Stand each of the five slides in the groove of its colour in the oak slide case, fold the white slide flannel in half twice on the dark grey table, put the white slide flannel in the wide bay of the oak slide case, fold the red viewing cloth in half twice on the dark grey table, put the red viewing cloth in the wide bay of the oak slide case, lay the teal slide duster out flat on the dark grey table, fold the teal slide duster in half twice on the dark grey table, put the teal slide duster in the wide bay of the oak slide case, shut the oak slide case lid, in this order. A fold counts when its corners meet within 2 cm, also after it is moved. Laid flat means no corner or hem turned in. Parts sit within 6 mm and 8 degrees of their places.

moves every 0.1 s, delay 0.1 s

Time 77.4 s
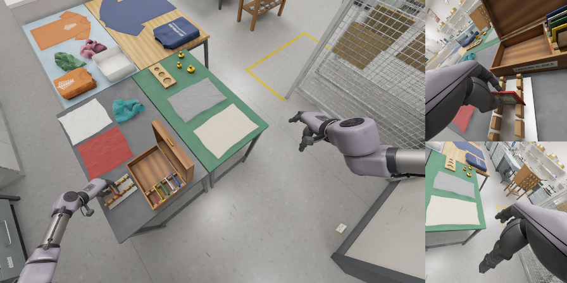C566 R574632321500600500496500600096t515488623i526605624m505606625r484606622l460602603e620530252 L364720283507600507471509405005t515468625i522439626m505457574r489460566l473463559e385629199

Lt500494500i499506500
Lt500494500i499506500
Lt501497499i500505499
Lt501492497i499509496m500500499r500500499l500500499
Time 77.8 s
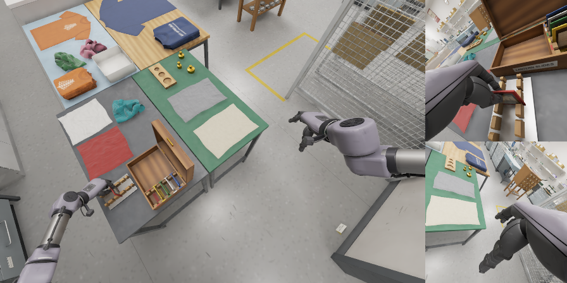C566 R574632321500600500496500600096t515488623i526605624m505606625r484606622l460602603e620530252 L364720283507600507471509405000t514461625i521445627m505457574r489460566l473463559e385629199

Lt502485494i499515493m500500497r500500497l500500497
Lt503481493i499517492
Lm500500497r500500497l500500498
Lm500500497r500500497l500500498
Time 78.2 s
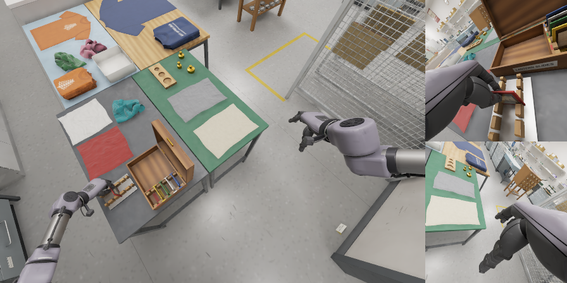C566 R574632321500600500496500600096t515488623i526605624m505606625r484606622l460602603e620530252 L364720283507600507471509405000t513459624i521448625m505456571r489460563l473463557e385629199

L500498500m500500497l500500498
L500496500m500500497r500500497l500500498
L499492500
L500489500m500500497r500499497l500499498
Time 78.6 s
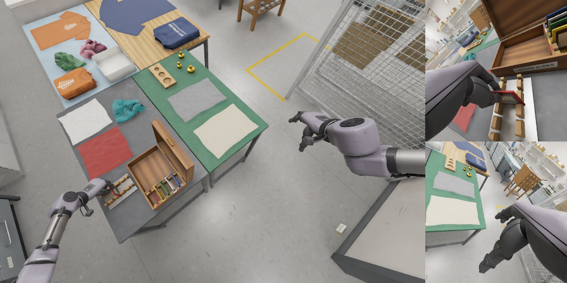C566 R574632321500600500496500600096t515488623i526605624m505606625r484606622l460602603e620530252 L364719283507600507471509405000t513459624i521448625m505456567r489460560l473463554e384629199

L500485500
L499481500i499517492m500500497r500499498l500499498
L499478500
L500475500
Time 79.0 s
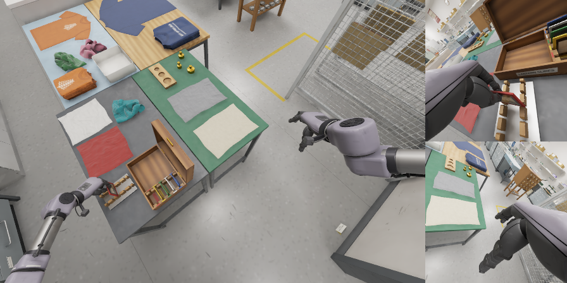C566 R574632321500600500496500600096t515488623i526605624m505606625r484606622l460602603e620530252 L363712283507600507471509405000t513458624i521448625m505456564r488458557l473461552e381625195

L500472500t506483493m500499499r500499499l500499499
L500472500
L502475500
L506478500
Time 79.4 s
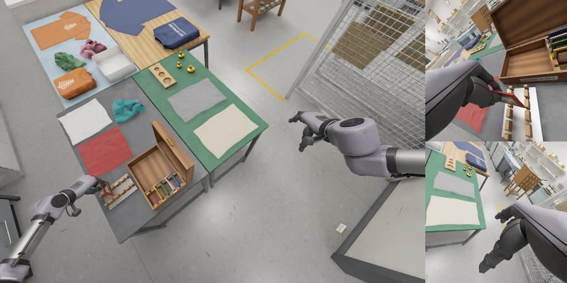C566 R574632321500600500496500600096t515488623i526605624m505606625r484606622l460602603e620530252 L364700283507600507471509405000t513458624i521448625m505455563r488457556l472460551e374615191

L511484498
L515489497
L520493497
L524495496500501500500
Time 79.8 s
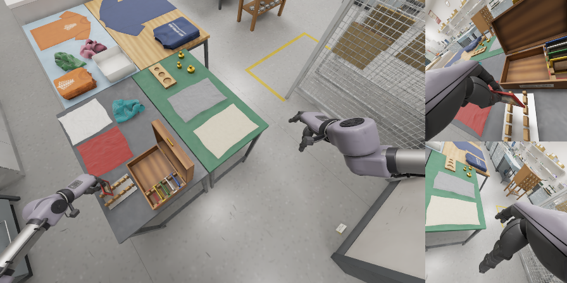C566 R574632321500600500496500600096t515488623i526605624m505606625r484606622l460602603e620530252 L369694282507600507471509405000t513458624i521448625m505455563r488457556l472460551e369607188

L529497495
L532498494500501500500
L536498494
L536499494501501500500
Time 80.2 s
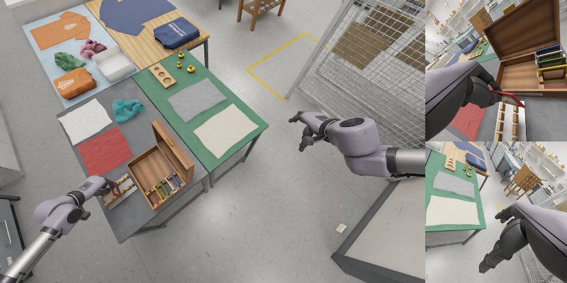C566 R574632321500600500496500600096t515488623i526605624m505606625r484606622l460602603e620530252 L382693280507600506469508405000t513458624i521448625m505455563r488457556l472460551e371608183

L535500494
L536501494500501500500
L536502494
L535504494500501499500
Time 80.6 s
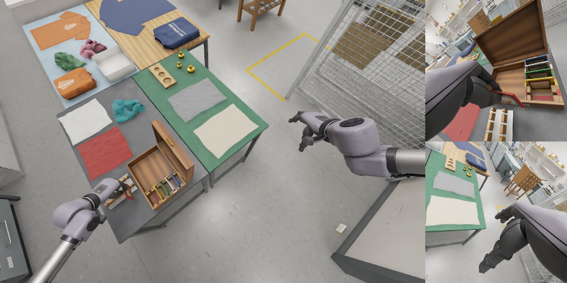C566 R574632321500600500496500600096t515488623i526605624m505606625r484606622l460602603e620530252 L397693277506600507468509406000t513458624i521448625m505455563r488457556l472460551e380617176

L533505494
L530506495500501500500t507484494l500499500
L526507496500501500500
L521509497
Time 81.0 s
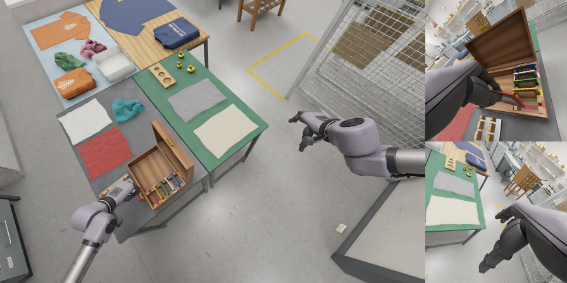C566 R574632321500600500496500600096t515488623i526605624m505606625r484606622l460602603e620530252 L411695275507600507467509406000t514459624i521448625m505455563r488457556l472460551e395629171

L516512497500501499500
L512516498
L508517499500501500500
L504516500
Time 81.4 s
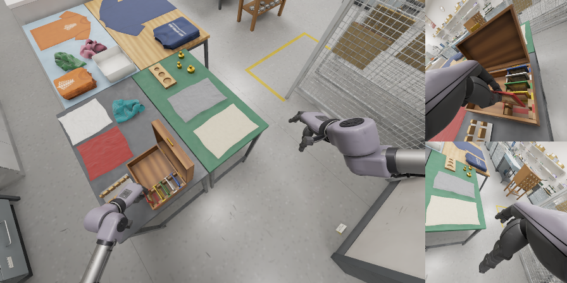C566 R574632321500600500496500600096t515488623i526605624m505606625r484606622l460602603e620530252 L418701274508599507466509406000t514459624i521448625m505455563r488457556l472460551e407636170

L500514499
L499510500
L500506500
hold
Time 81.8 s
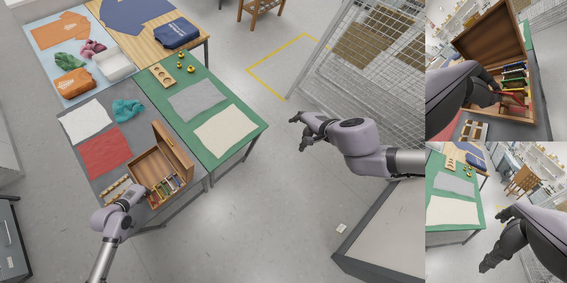C566 R574632321500600500496500600096t515488623i526605624m505606625r484606622l460602603e620530252 L418706274508599507466509406000t514459624i521448625m505455563r488457556l472460551e411639171

hold
hold
L500500499500498501500
L500501499500495501500
L501501498500494500500
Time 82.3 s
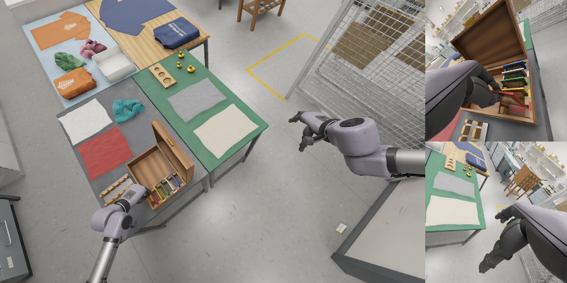C566 R574632321500600500496500600096t515488623i526605624m505606625r484606622l460602603e620530252 L418707274507600507467509406000t514459624i521448625m505455563r488457556l472460551e412639171

L500501499500495500500
L500501499500495500500
L500502499500495501500
L500504498
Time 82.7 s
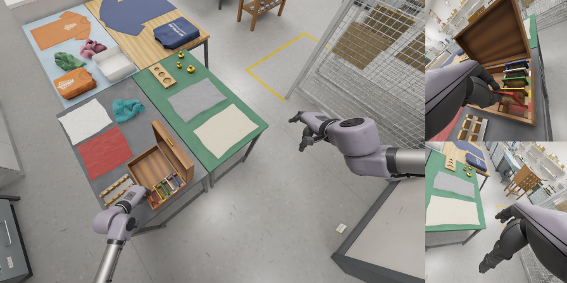C566 R574632321500600500496500600096t515488623i526605624m505606625r484606622l460602603e620530252 L418707273506600507475509404000t514459624i521448625m505455563r488457556l472460551e416640169

L500505499500499500500
L500504500
hold
hold
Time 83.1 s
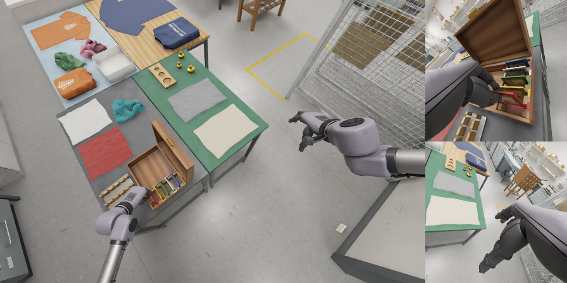C566 R574632321500600500496500600096t515488623i526605624m505606625r484606622l460602603e620530252 L418709273506600508477509403000t514459624i521448625m505455563r488457556l472460551e418640169

hold
L500502500
L500504500499500500500
L500505500
L500505501
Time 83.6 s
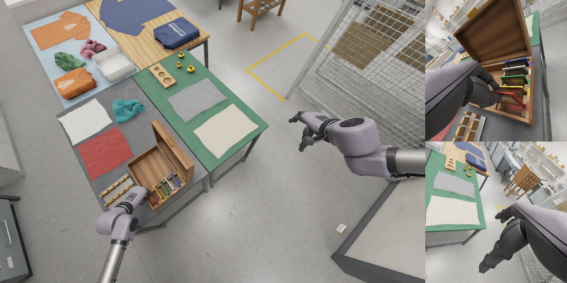C566 R574632321500600500496500600096t515488623i526605624m505606625r484606622l460602603e620530252 L418710273506600507477508403000t514459624i521448625m505455563r488457556l472460551e418641170

L500506500
L500506500
L500504500t507483493
hold
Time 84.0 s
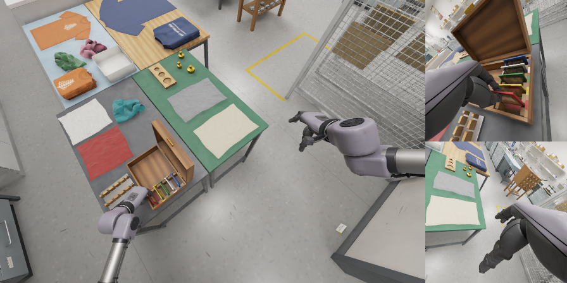C566 R574632321500600500496500600096t515488623i526605624m505606625r484606622l460602603e620530252 L418713273506600507477508403000t514459624i521448625m505455563r488457556l472460551e419641170

hold
L500504500
L500509499501500500500
L500510499
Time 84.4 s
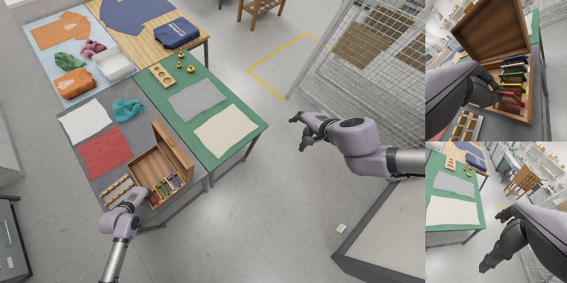C566 R574632321500600500496500600096t515488623i526605624m505606625r484606622l460602603e620530252 L418714273506600507477508403000t514459624i521448625m505455563r488457556l472460551e419642171

L500510499
L500509501
L500508500
L500506500
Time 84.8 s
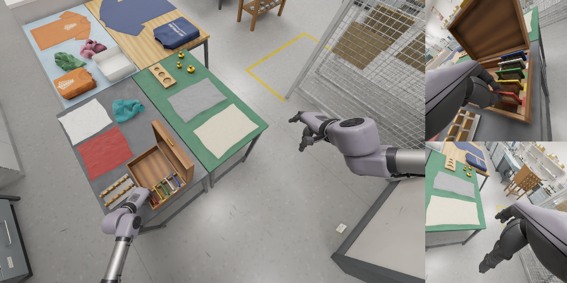C566 R574632321500600500496500600096t515488623i526605624m505606625r484606622l460602603e620530252 L418718273506600508477509403000t514459624i521448625m505455563r488457556l472460551e421642172

L500506500
L500504501
L500503500
hold
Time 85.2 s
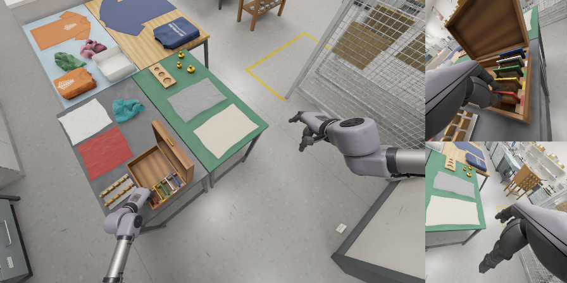C566 R574632321500600500496500600096t515488623i526605624m505606625r484606622l460602603e620530252 L418721273506600508477509403000t514459624i521448625m505455563r488457556l472460551e422643173

hold
hold
Lt504491497i499509496
Lt499500500i500501500
Lt500501500i500499500
